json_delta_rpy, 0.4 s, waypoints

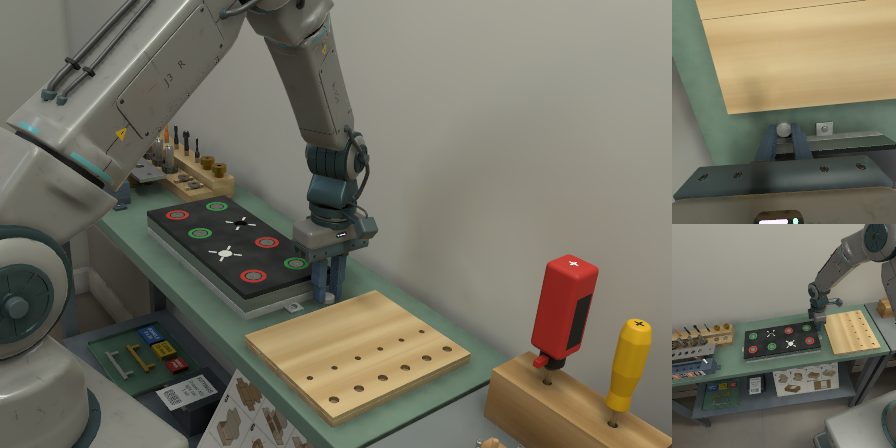R 575 42 17, 0 0 -100, -97 24 0, 20. Base. Camera -146 -526 552, 72 56 -42, 63 -77 6

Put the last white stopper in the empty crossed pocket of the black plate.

{"arm": {"position": {"x": -0.4, "y": 0.0, "z": 18.5}, "rotation": {"roll": 0.0, "pitch": -0.1, "yaw": -0.3}, "grip": 0.11}, "base": {"forward": 0.1, "left": 0.0, "turn_left": 0.0}}
